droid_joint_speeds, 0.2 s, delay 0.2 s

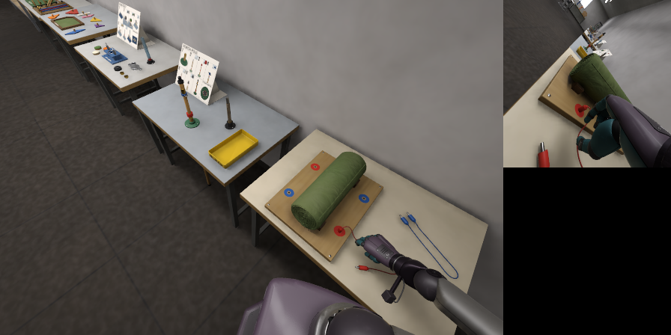R joints 93 80 49 119 -8 13 -124, 394 -115 87, 33 4 -94, 51 83 22, 16, tips 15 25 124, 15 68 125, 6 43 74, -10 41 66, -22 40 59. Torso joints 796. Base. Camera 11 179 895, 58 23 -79, 36 -93 0

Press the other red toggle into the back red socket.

[-0.15, -0.25, -0.25, -0.24, 0.52, 0.29, 0.79, 0.84, 0.000, 0.000, 0.000, 0.000, 0.000, 0.000, 0.000, 0.000, 0.000, 0.000, 0.000, 0.000, 0.000, 0.000, 0.000, 0.000, 0.000, 0.000, 0.00]
